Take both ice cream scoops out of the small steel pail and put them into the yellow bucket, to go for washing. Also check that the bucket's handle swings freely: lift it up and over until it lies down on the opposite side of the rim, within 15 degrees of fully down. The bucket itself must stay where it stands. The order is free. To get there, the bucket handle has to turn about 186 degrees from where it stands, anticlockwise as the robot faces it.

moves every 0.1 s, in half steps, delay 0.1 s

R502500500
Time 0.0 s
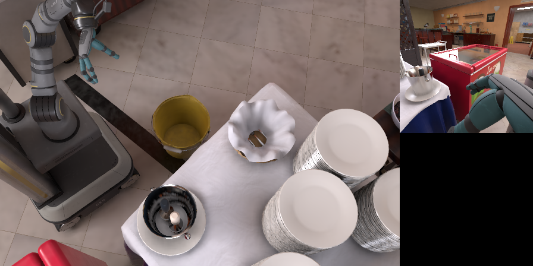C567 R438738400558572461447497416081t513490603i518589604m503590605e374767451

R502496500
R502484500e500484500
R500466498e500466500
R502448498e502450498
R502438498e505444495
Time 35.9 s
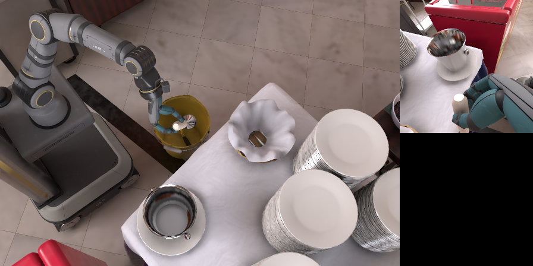C567 R490756366578561487445557439020t512522604i517555605m503555605e399727427

R502596595526516505500
R502594595526516505500
R502594593524516505500
R502594593524514505500
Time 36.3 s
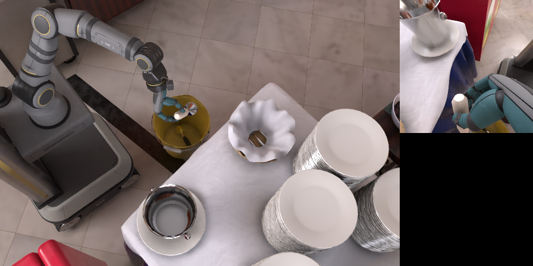C567 R490773382575565488438564454020t512522604i517555605m503555605e399729433

R500594593521514507500t501518494m501493497
R500594595523514507500
R498594595521516509500
R496594594521514509500
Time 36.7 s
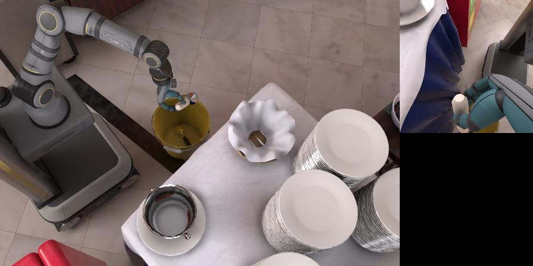C567 R490790399572569491432566469020t511522604i517554605m504555605e400733439

R494592594521514509500
R494592594521514507500
R494592594521514509500t504519494
R494592594519514509500
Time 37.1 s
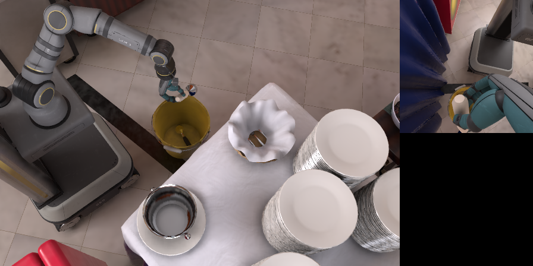C567 R489807416567574493426566484020t511522604i518554605m504555605e402738444

R494590592519514509500
R493584586519512509500
R495568570515510506500
R495550550511506506500
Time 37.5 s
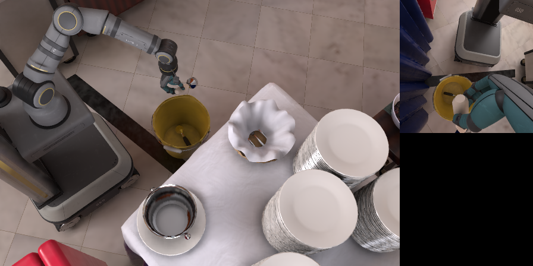C567 R488823432563578496422563498020t511522604i518554605m504555605e406745448

R496528528
hold
R500500502
hold
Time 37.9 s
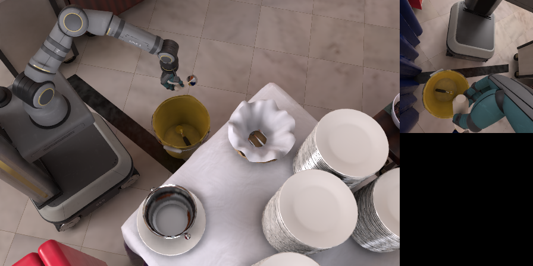C567 R487830439561579498421561503020t511522604i518554605m504555605e407748449

hold
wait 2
R500498498t504519495
hold
hold
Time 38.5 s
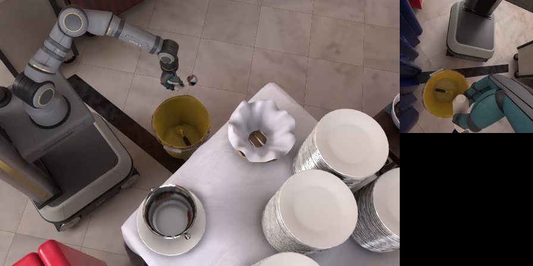C567 R487830439561579498421561503020t512522604i518554605m504554605e407748449

R500502498
R500508498e497510504
R500518498e497520504
R500528500e498532502
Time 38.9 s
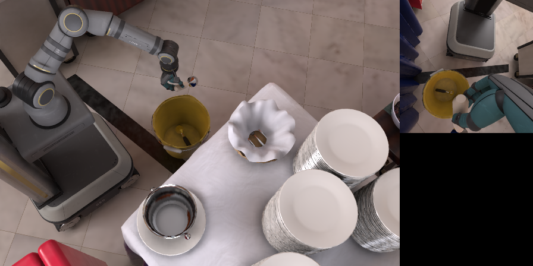C567 R487831439561579498421561503020t512522605i518554605m504554605e407748449

R500538500e498540500
R500548500e498548500
R500556500e500554500
R500562500e502556502
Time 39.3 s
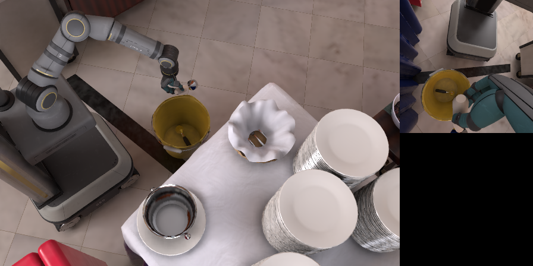C567 R487838439561579498421561503020t512522605i518554605m504554605e407755449

R500558500e502554502
R500554500e500550500
R500550500e500550500
R500548500e498548500
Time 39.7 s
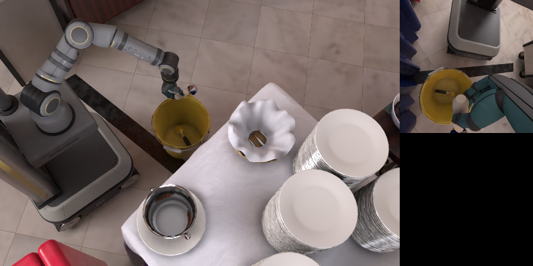C567 R487849439561579498421561503020t512522605i518554605m504554605e407765450

R500548500e500548500
R500548498e500548500
R500546498e500548500
R500544498e498546500
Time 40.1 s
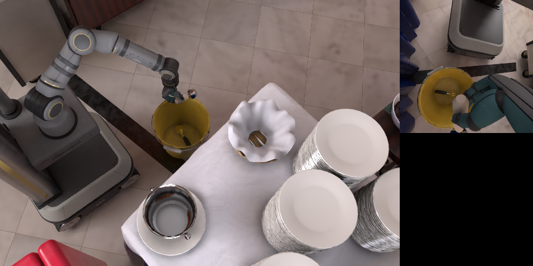C567 R487857439561579498421561503020t512522605i518554605m504554605e407773450

R500544500e498546500
R500546500e498546500
R500546500e498546500
R500548500t504519494m499495499e500548500
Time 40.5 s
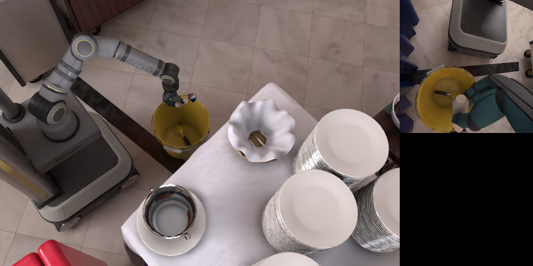C567 R487866439561579498421561503020t512522605i518554605m504554605e407782450

R500548500e500548500
R500546500e500548500
R500546500e500548500
R500548500e500548500
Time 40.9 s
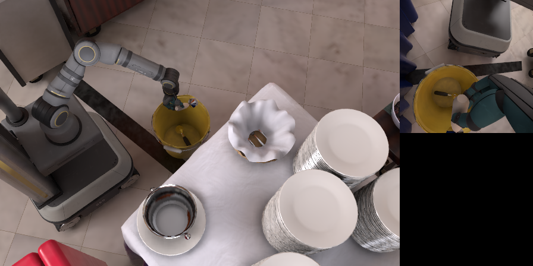C567 R487874439561579498421561503019t514522605i518555605m503553605e407790450

R500548500e500548500
R500546500e500546498
R500546500t501519494e500548498
R500548500e500550500
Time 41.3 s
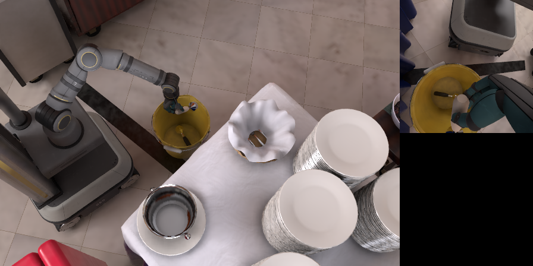C567 R487883439561579498421561503019t514522605i518555605m503553605e407799450

R500548500e500550500
R500548500e500548500
R500544498e498546500
R500536498e496544497
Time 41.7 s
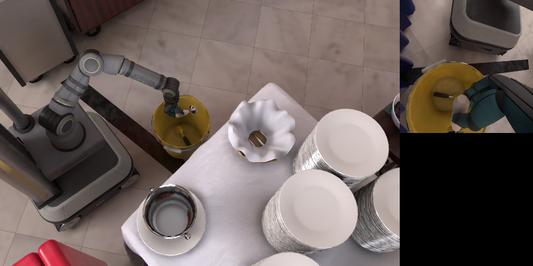C567 R487891439561579498421561503019t512522605i518555605m503553605e407808450

R500526500e496534497
R502514500e498520498
hold
R500502500
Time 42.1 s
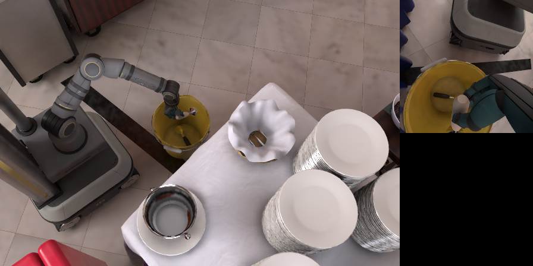C567 R487896439561579498421561503019t512522605i518555605m503553605e407814449

hold
hold
hold
R500522500
R500548500
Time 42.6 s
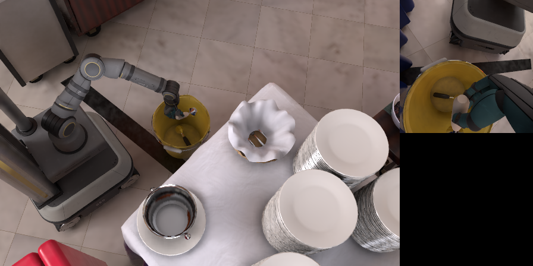C567 R487896439561579498421561503019t512522605i518555605m503553605e407814449

R500584500
R500610498502502498500
R500626500
R500634498
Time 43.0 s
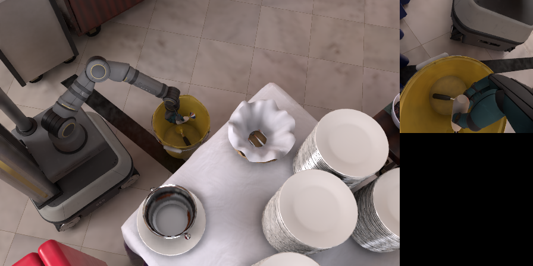C567 R487911439561579498421561504019t512522605i518555605m503553605e410820450

R498636500500500500500
R498636500
R498636502
R500634500
